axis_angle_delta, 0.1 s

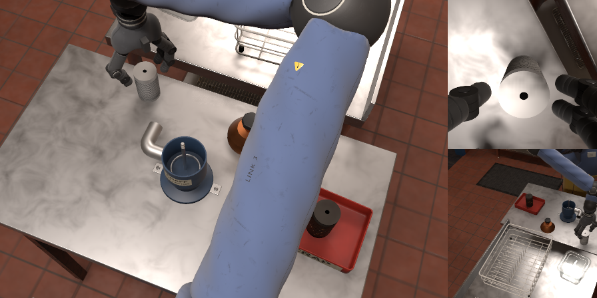R 784 -337 963, -1 0 -100, 28 -96 0, 69, tips 0 -46 176, 15 45 178, -15 45 178. Camera 87 -288 1918, 42 -16 -90, -31 -95 2

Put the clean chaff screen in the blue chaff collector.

position: 0.0 0.0 -1.2; rotation: 0.44 -0.89 -0.13 0.2; gripper: 6.1; thumb: 0.0 0.4 0.0; index: 0.0 -0.5 0.0; middle: 0.0 -0.5 0.0
